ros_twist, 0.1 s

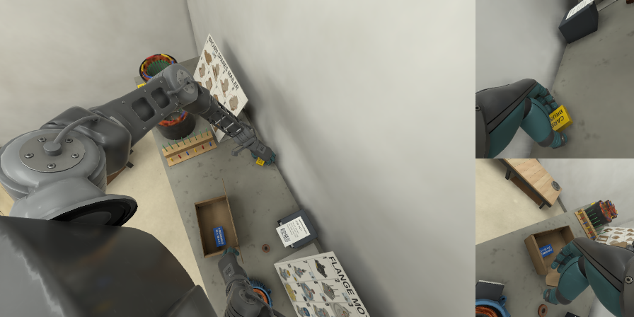R 138 -29 170, 27 -21 -94, -11 96 -24, 42, tips 15 18 124, 21 75 125, 4 75 125, -12 76 121. L 487 266 15, 10 5 -99, -50 87 -1, 50, tips 15 -14 125, 21 -79 126, 4 -79 125, -13 -80 121. Base. Head 55 69. Camera 192 46 930, 21 30 -93, 82 -57 0

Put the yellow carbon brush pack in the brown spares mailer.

right_twist: {linear: {x: 0.000, y: 0.000, z: 0.000}, angular: {x: 0.00, y: 0.00, z: 0.00}}
right_gripper: {position: 0.042}
right_thumb: {thumb_x: 0.000, thumb_y: 0.000, thumb_z: 0.000}
right_index: {index_x: 0.000, index_y: 0.000, index_z: 0.000}
right_middle: {middle_x: 0.000, middle_y: 0.000, middle_z: 0.000}
right_ring: {ring_x: 0.000, ring_y: 0.000, ring_z: 0.000}
left_twist: {linear: {x: 0.000, y: 0.000, z: 0.000}, angular: {x: 0.00, y: 0.00, z: 0.00}}
left_gripper: {position: 0.030}
left_thumb: {thumb_x: 0.000, thumb_y: 0.000, thumb_z: 0.000}
left_index: {index_x: 0.000, index_y: 0.000, index_z: 0.000}
left_middle: {middle_x: 0.000, middle_y: 0.000, middle_z: 0.000}
left_ring: {ring_x: 0.000, ring_y: 0.000, ring_z: 0.000}
cmd_vel: {linear: {x: 0.000, y: 0.000}, angular: {z: 0.00}}
head: {pan: 0.00, tilt: 0.00}
